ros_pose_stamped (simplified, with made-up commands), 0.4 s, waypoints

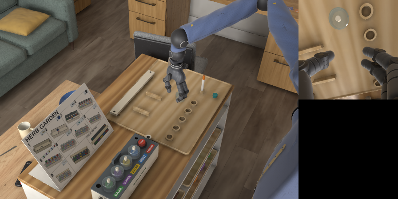R 738 -366 117, -1 0 -100, -95 32 1, 60, tips 0 -42 177, 15 41 178, -15 41 178. Base. Camera 131 930 1407, 37 -63 -68, -86 -51 0
pose: {position: {x: 0.7382, y: -0.3656, z: 0.1171}, orientation: {x: 0.581, y: -0.814, z: -0.003, w: 0.001}}
gripper: {position: 0.0605}
thumb: {thumb_x: 0.0000, thumb_y: -0.0421, thumb_z: 0.1766}
index: {index_x: 0.0152, index_y: 0.0407, index_z: 0.1782}
middle: {middle_x: -0.0152, middle_y: 0.0410, middle_z: 0.1781}
base: {forward: 0.0000, left: 0.0000, turn_left: 0.000}

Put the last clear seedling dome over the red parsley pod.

pose: {position: {x: 0.7431, y: -0.4521, z: 0.0921}, orientation: {x: 0.581, y: -0.814, z: 0.000, w: 0.002}}
gripper: {position: 0.0609}
thumb: {thumb_x: 0.0000, thumb_y: -0.0431, thumb_z: 0.1767}
index: {index_x: 0.0152, index_y: 0.0411, index_z: 0.1783}
middle: {middle_x: -0.0152, middle_y: 0.0407, middle_z: 0.1782}
